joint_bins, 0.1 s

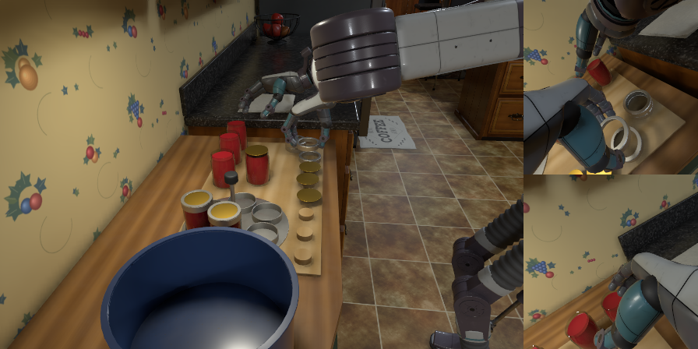R joints 86 34 -82 108 13 -56 135, 784 82 148, 35 73 -58, 90 -43 0, 78, tips 21 9 153, 30 107 154, 6 107 154. L joints 110 46 -110 128 38 -76 97, 605 100 75, 0 0 -100, -100 -5 0, 59, tips 22 -18 153, 34 -99 154, 9 -97 154. Torso joints 496. Base. Camera 312 1083 551, 36 -79 -50, -92 -40 -4

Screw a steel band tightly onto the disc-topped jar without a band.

128 128 128 128 128 128 128 166 128 128 128 128 128 128 128 128 128 134 135 130 127 137 132 118 96 128 128 128 128 128 128 128 128 128 128 128 128 128
